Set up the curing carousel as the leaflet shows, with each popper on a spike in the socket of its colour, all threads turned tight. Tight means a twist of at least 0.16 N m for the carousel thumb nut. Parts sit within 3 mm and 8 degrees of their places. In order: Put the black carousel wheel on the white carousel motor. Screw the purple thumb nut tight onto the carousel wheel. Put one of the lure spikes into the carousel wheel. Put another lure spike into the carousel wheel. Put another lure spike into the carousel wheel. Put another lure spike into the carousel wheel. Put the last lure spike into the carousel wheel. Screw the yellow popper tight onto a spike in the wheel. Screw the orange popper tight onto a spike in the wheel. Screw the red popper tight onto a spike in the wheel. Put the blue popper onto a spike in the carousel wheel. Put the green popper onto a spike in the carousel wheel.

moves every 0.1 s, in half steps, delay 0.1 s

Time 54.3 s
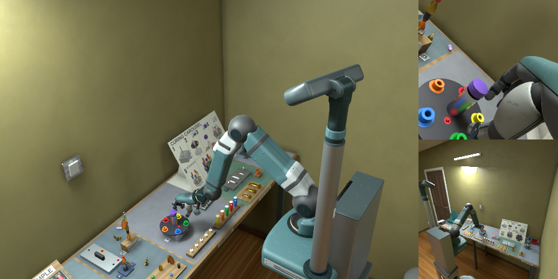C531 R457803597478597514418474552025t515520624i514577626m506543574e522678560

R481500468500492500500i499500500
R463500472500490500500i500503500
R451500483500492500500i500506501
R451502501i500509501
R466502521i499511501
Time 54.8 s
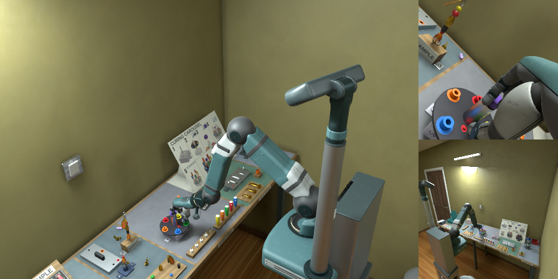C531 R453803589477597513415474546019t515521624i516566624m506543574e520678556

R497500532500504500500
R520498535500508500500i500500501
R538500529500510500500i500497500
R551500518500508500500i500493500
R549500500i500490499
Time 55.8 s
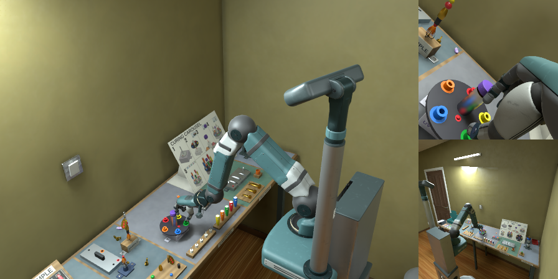C531 R457803591477597513417474549020t515520624i515568625m506543574e522677558

R454502503i499509501
R468502522i499510501
R496500531500506500500i499506501
R520498535500508500500
R540500527500508500500i500499500
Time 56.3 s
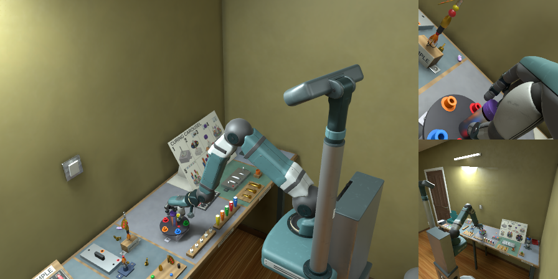C531 R448803592477597513415474547024t515521624i515575625m506543574e519680558

R549500517500508500500i500494499
R547500498i500490499
R534500479i501489499
R507500468500496500500i501493499
R479500466500492500500i500499500
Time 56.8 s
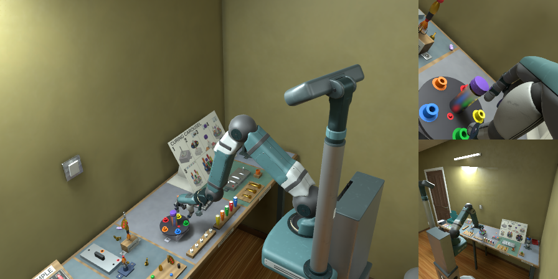C531 R459803595478597514418474551023t515520624i515573625m506543574e523678560

R460500473500490500500i500502500
R451500483500492500500i500506501
R453502502i500509502
R465502520499498497500i499510502
R481498521503494488500i499506501
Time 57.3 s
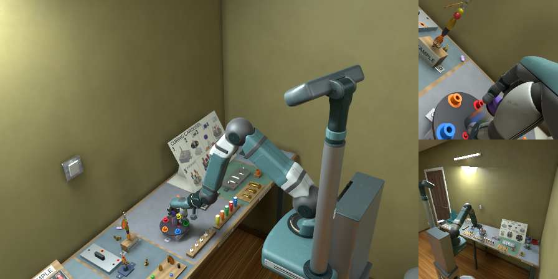C531 R450803590477597513415474546022t515521624i516571625m506543574e519679557

R493494514506488480500i499500500
R496494509509484477500
R498494511510482478500i500497499
R498494511510480478500
R498496511510480478500
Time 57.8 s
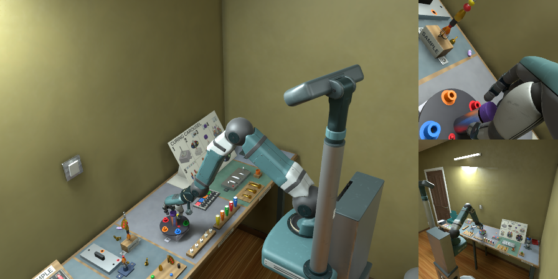C531 R448802594492598517407486535024t515521624i515574626m506543574e520679557

R497498508511480481500
R497498508510480482500
R499498504507488490500
R502498501502496497500
hold
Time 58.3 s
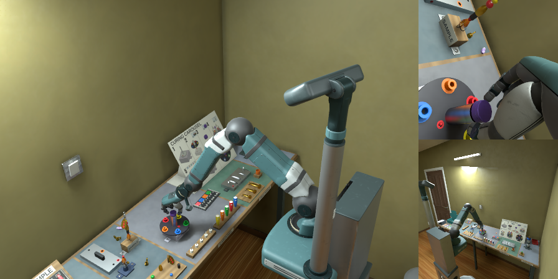C531 R448802597504597525402500518023t515520624i515573625m506543574e520679557

hold
Rt500504500i500496500
hold
Rt500504500i500496500
Rt500504500i500496500
Ri500496500
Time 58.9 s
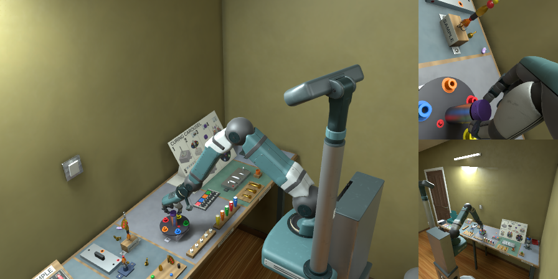C531 R448801597504597525402500517018t515524624i515570625m506543574e520678557

Rt500503500i500501500
Rt500504500
Rt500504499i501494499
Rt501512497i502485497m500500497
Rt502520493i503477493
Rt502522493i503477493m500500497
R501500503492510502500m500500497
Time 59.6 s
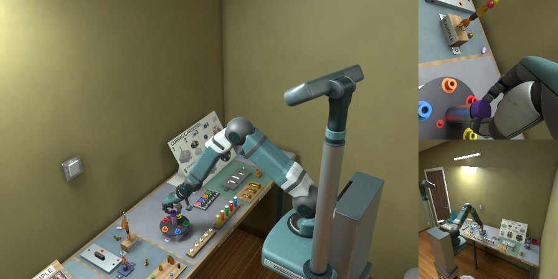C531 R448801597504597525402500517013t515528624i515567625m507543572e520678557

R499500504485520504500t502522493m500500497
R501500506482524505500m500500497
R502500504482524505500m500500497
R502500504484524506500
R502500504485524507500t505522493m500500497
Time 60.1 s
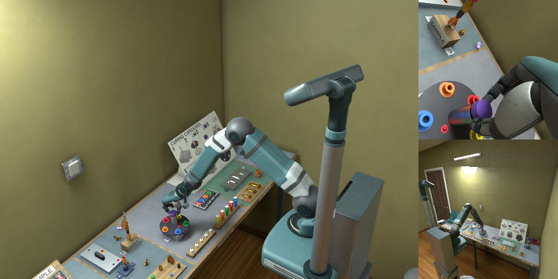C531 R448801597505599513406500533012t513528624i515567625m507543568e520679558

R502500504485524507500
R502500504485524507500
R504500505484526509500t507522493m500501498
R504500505484526509500
R504500505486524510500
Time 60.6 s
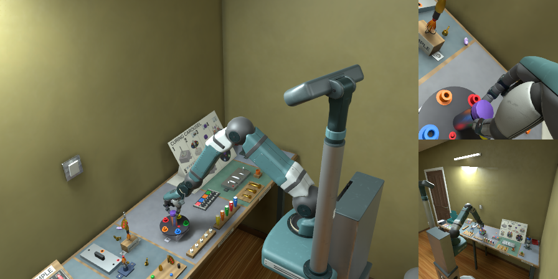C531 R448801597498600498416500554012t512528624i516567625m507544564e521679559

R505500506488524511500
R507500505487524513500
R507500505488524511500t509523493m500501499
R505500503493514507500
R505500503496506502500
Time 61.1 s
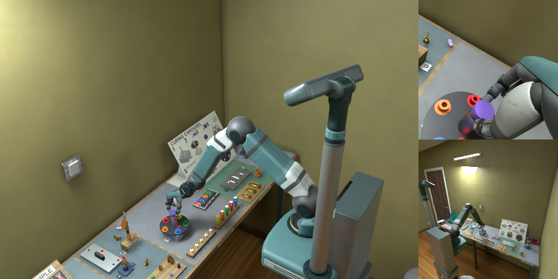C531 R448801597486598487430500571012t511529624i516567625m507545563e521679559

Rt511522493
hold
hold
Rt506511497i501489497
Rt499500500i500499500
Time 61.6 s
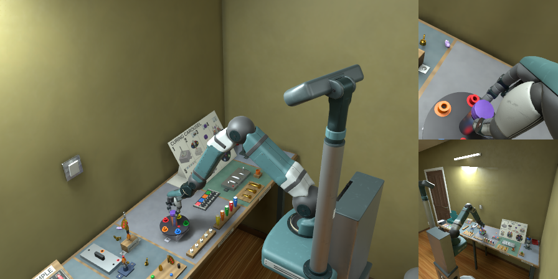C531 R448801597485598486432500573013t512529624i516567625m507545562e521679559

Rt500498500i500502500
Rt500496500i500504500
Rt502493500i500505500m500499503
Rt502494500i499505500m500499506
Rt503497501i499501500
Rm500500506
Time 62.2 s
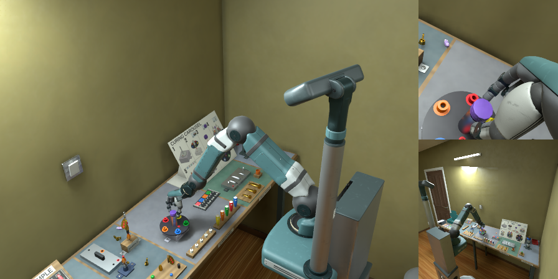C531 R448801597485598486432500573022t512522624i516573626m507544565e521679560

Rt502500500m500500506
Rm500499505
hold
hold
R498500499506490495500
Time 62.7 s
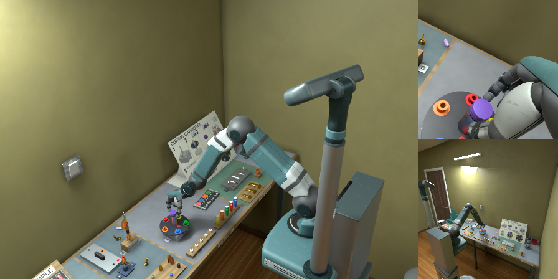C531 R448801597485598486432500573022t515521624i515573626m507543574e521679560

R497500498512478489500
R497500498513474487500
R497498498515474489500
R497498498515474489500
R498498499514476490500
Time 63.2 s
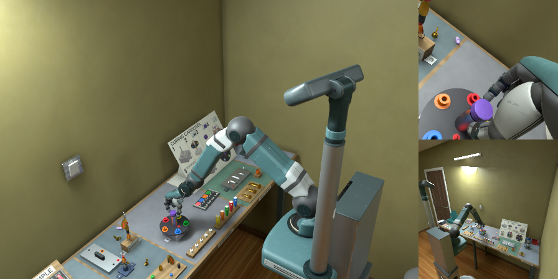C531 R448802597494600492421500562022t515521624i515573626m507543574e521679559

R499500497516476491500
R498500496516474491500
R498500496516474491500
R498500496516476494500
R499500497509486497500
